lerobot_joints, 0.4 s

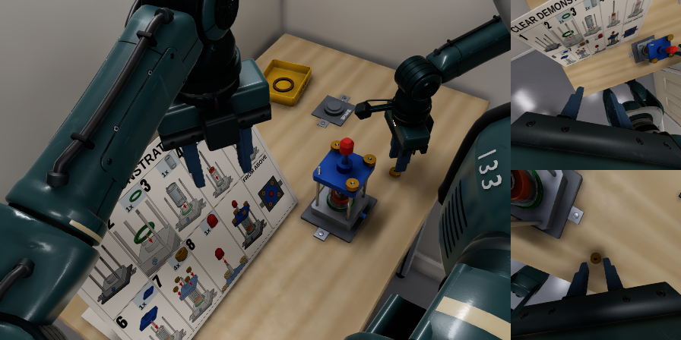R joints 55 68 -86 125 62 -74 13, 321 -272 49, 0 0 -100, 73 -68 0, 28. L joints 111 43 -81 114 114 -104 45, 365 153 388, 1 -1 -100, -50 -87 0, 44. Torso joints 498. Base. Camera 88 381 794, 46 -47 -76, -76 -64 -6
{"right_j1.pos": 55.0, "right_j2.pos": 68.3, "right_j3.pos": -86.0, "right_j4.pos": 124.6, "right_j5.pos": 62.3, "right_j6.pos": -74.5, "right_j7.pos": 12.7, "right_grip.pos": 25, "left_j1.pos": 111.1, "left_j2.pos": 43.4, "left_j3.pos": -80.6, "left_j4.pos": 114.0, "left_j5.pos": 114.1, "left_j6.pos": -104.3, "left_j7.pos": 45.2, "left_grip.pos": 40, "t1.pos": 497.5, "forward.pos": 0.0, "left.pos": 0.0, "turn_left.pos": 0.0}

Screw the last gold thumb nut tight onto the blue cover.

{"right_j1.pos": 55.0, "right_j2.pos": 68.0, "right_j3.pos": -86.1, "right_j4.pos": 124.3, "right_j5.pos": 62.0, "right_j6.pos": -74.4, "right_j7.pos": 12.2, "right_grip.pos": 31, "left_j1.pos": 111.1, "left_j2.pos": 43.4, "left_j3.pos": -80.6, "left_j4.pos": 114.0, "left_j5.pos": 114.1, "left_j6.pos": -104.3, "left_j7.pos": 45.2, "left_grip.pos": 40, "t1.pos": 497.5, "forward.pos": 0.0, "left.pos": 0.0, "turn_left.pos": 0.0}
